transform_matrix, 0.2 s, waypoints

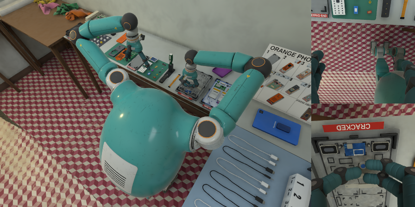R 422 21 27, 7 0 -100, -1 100 0, 3, tips 0 -11 130, 12 11 132, -12 7 130. L 277 279 200, 0 0 -100, 0 -100 0, 126, tips 0 75 145, 12 -74 147, -12 -74 147. Base. Camera -213 -258 827, 42 38 -82, 59 -80 -6
right matrix: -0.998 -0.007 0.068 0.422 -0.006 1.000 0.002 0.021 -0.068 0.001 -0.998 0.027; gripper: 0.003; thumb: 0.000 -0.011 0.130; index: 0.012 0.011 0.132; middle: -0.012 0.007 0.130
left matrix: 1.000 0.002 0.000 0.277 0.002 -1.000 -0.001 0.279 0.000 0.001 -1.000 0.200; gripper: 0.126; thumb: 0.000 0.075 0.145; index: 0.012 -0.074 0.147; middle: -0.012 -0.074 0.147
base: 0.000 0.000 0.000

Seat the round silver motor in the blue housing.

right matrix: -0.997 -0.004 0.074 0.423 -0.004 1.000 0.002 -0.087 -0.074 0.001 -0.997 0.027; gripper: 0.000; thumb: 0.000 -0.008 0.128; index: 0.012 0.007 0.130
base: 0.000 0.000 0.001
